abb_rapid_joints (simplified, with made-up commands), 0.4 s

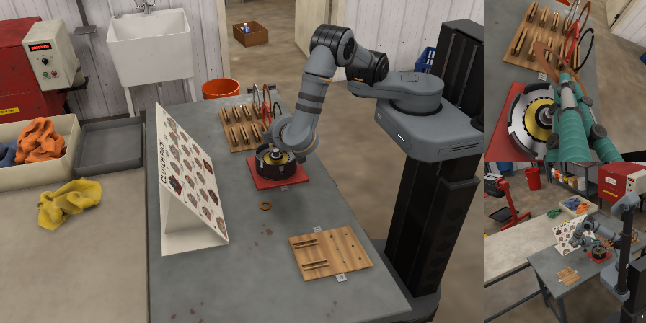R joints 29 -69 51 103 -73 98 66, 484 -97 1057, -1 -89 -45, -44 -40 80, 7. Torso joints 851. Base. Camera 771 960 1753, -13 -79 -60, -98 21 -6
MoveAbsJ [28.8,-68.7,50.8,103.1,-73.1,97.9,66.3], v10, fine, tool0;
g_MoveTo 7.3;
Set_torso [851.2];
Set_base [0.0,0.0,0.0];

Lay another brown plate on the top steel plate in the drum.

MoveAbsJ [10.1,-55.7,69.2,93.4,-77.2,108.5,43.9], v200, fine, tool0;
g_MoveTo 0.1;
Set_base [0.0,-0.1,0.0];
